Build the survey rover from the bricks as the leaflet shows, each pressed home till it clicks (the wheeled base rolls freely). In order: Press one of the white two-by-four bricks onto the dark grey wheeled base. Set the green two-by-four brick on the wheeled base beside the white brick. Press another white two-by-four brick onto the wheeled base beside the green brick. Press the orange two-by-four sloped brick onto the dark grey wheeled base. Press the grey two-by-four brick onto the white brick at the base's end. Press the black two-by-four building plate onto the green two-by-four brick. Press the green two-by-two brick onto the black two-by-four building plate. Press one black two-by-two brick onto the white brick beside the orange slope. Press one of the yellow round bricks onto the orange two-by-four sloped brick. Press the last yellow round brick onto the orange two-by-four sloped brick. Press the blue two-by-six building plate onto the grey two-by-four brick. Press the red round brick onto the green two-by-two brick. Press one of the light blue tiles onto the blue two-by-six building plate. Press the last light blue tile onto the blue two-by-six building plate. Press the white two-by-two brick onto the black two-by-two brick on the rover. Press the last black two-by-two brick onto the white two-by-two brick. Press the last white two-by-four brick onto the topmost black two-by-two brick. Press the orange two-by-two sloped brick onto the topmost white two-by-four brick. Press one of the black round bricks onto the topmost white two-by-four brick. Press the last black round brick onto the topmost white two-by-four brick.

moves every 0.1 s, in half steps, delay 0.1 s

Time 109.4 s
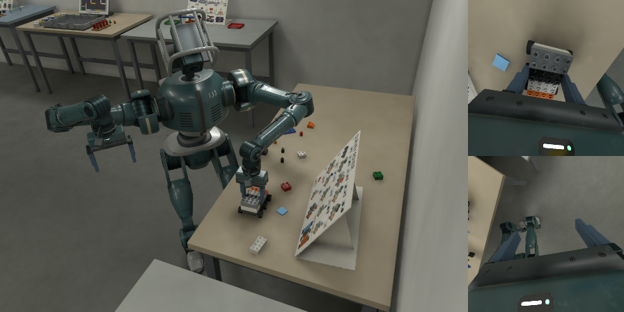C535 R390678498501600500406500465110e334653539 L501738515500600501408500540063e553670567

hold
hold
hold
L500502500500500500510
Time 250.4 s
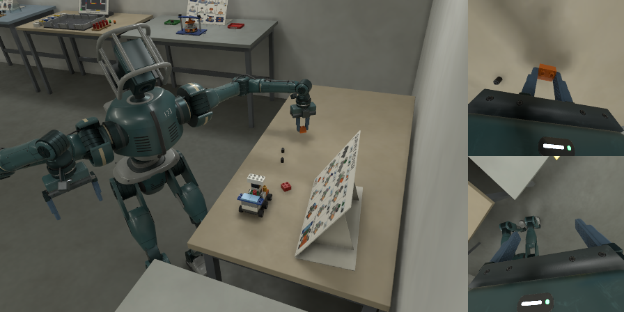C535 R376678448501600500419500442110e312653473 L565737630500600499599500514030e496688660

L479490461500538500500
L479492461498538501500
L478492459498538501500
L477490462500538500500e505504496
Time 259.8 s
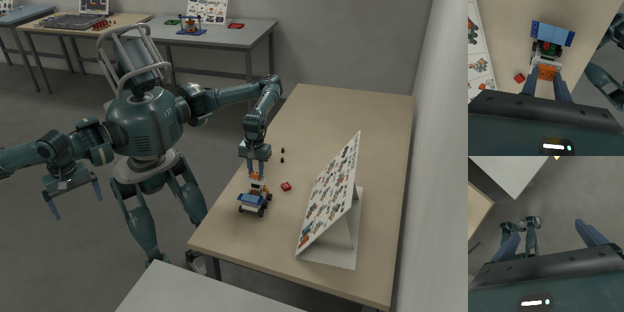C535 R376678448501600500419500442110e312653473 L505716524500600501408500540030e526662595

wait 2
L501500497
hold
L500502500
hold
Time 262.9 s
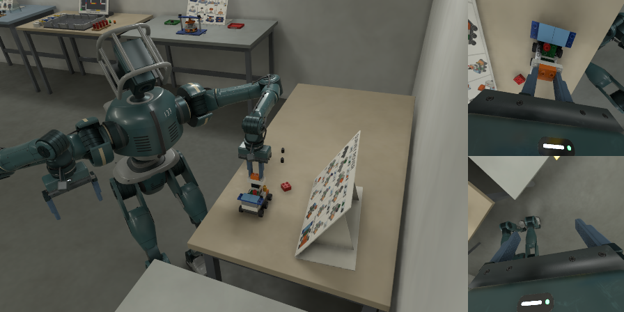C535 R376678448501600500419500442110e312653473 L505717523501600501408500540035e526662595

hold
L500492500
L500480500
L501456502
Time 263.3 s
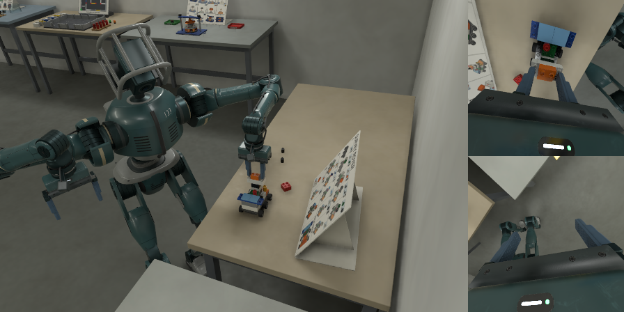C535 R376678448501600500419500442110e312653473 L505717524501600501408500540042e526662595

L502428504
L511436523500490500500
L527480556500478500500
L541522580501470502488
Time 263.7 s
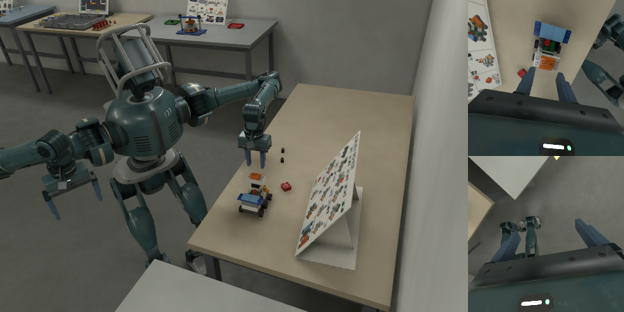C535 R376678448501600500419501442110e312653473 L506705525501600501407501538042e525659597

L543542586501466502500e496532593
L540550585500466500500e488534592
L540552585500468500500
L541554587500468500500
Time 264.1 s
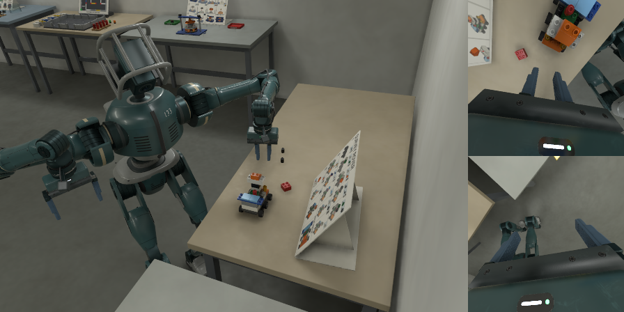C535 R376678448501600500419501442110e312653473 L514712543500600501401500515030e525665616

L541554587500466500500
L540552585500466500500
L540552585502468499500
L543552586502468499500
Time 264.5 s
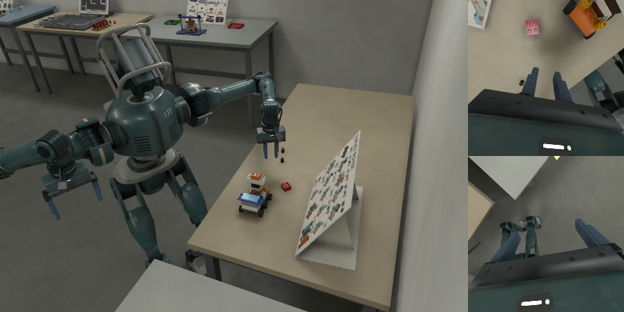C535 R376678448501600500419501442110e312653473 L523724561500600500400500491030e518675636

L542550584500468500500
L541552582500468500500e451528559
L539552577499470498500e454526548
L528548560499476498500
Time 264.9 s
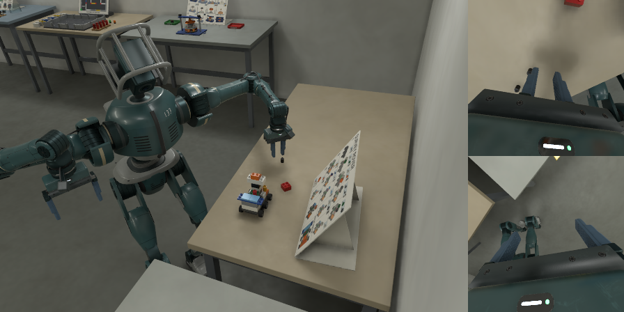C535 R376678448501600500419501442110e312653473 L532735579500600500405500468030e508681650

L516538534502486499500
L507524514
L502512504
hold
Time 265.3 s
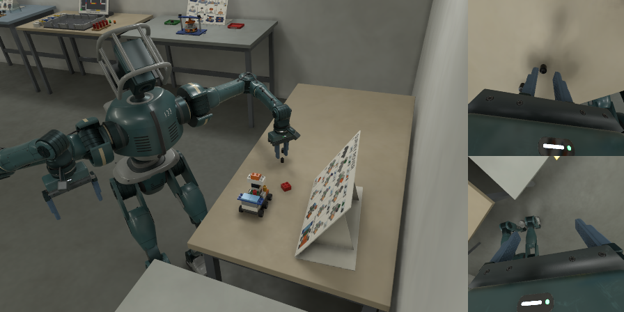C535 R376678448501600500419500442110e312653473 L536743587500600501410500457030e503683655

L500500500
hold
L502500499500498500500
L502502499500494500500
L504510498500490500500
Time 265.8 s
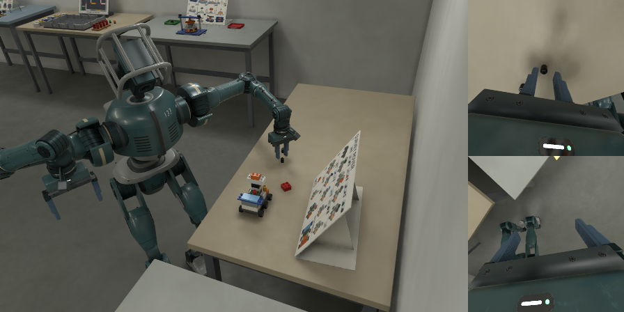C535 R376678448501600500419500442110e312653473 L536743588500600501410501456030e503683655

L506522499500488500500
L506528499500488500500
L504524500
L502516499
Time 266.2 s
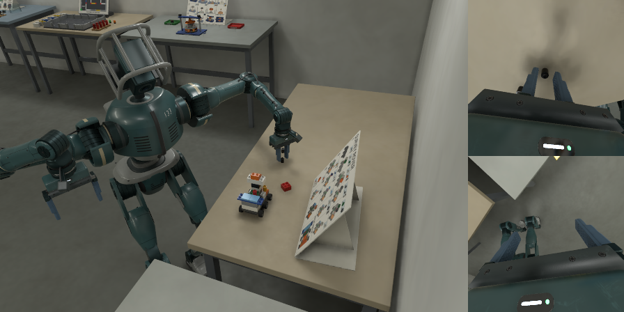C535 R376678448501600500419500442110e312653473 L537747587500600501414500449030e504682654

hold
hold
hold
L500500500500500500470
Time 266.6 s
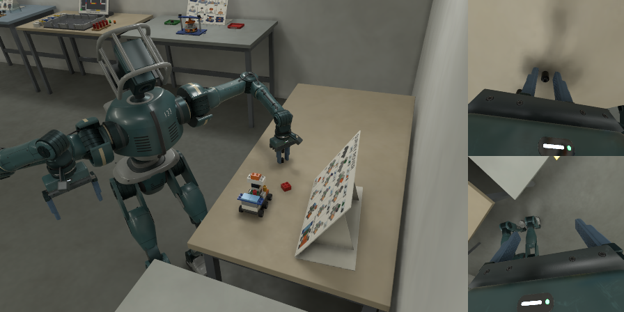C535 R376678448501600500419500442110e312653473 L537749587500600501414501449030e504682653

hold
hold
hold
hold
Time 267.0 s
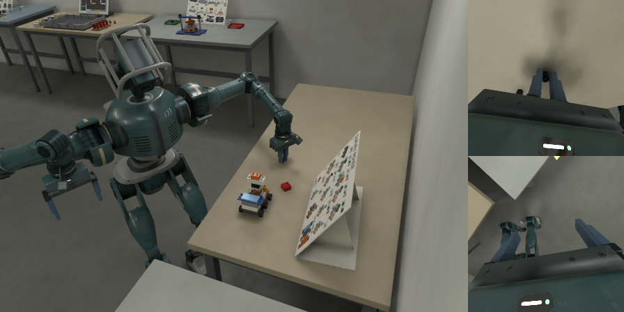C535 R376678448501600500419500442110e312653473 L537749587500600501414500449015e504682653

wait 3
L499486498
L496472491500498500500
L487456468500492500500
L480444443500484500500
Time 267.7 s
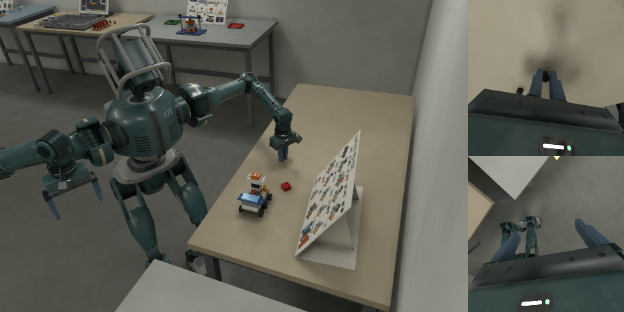C535 R376678448501600500419500442110e312653473 L537746587500600501414501448014e504682653

L473442424500480500500
L467446416499476503500
L465448413499476503500
L466448410500476500500
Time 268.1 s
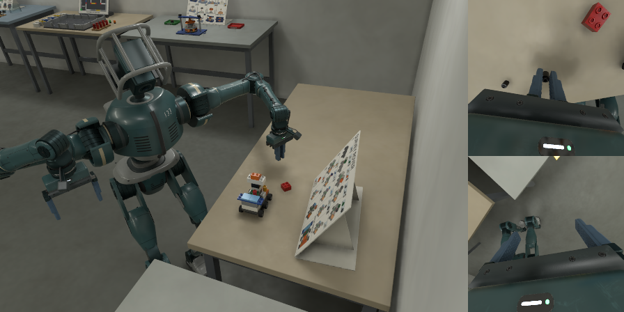C535 R376678448501600500419500442110e312653473 L532735572500600501422500437014e512679645

L466448410500476500500
L467448412500476500500e536460418
L467450412498474501500e530456415
L467448412498474501500e523452414
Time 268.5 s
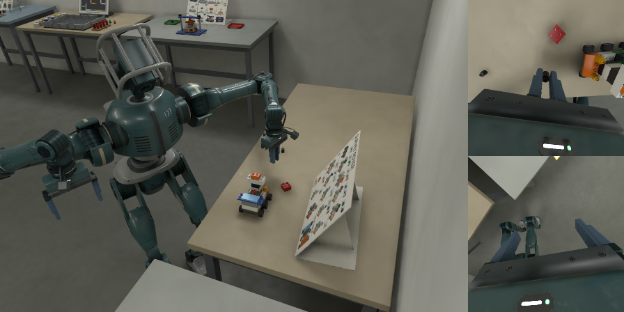C535 R376678448501600500419500442110e312653473 L524724553500600501435501424014e522672628

L466450410498476501500
L467450412500476500500
L466456414500476500500
L469464422499478498500
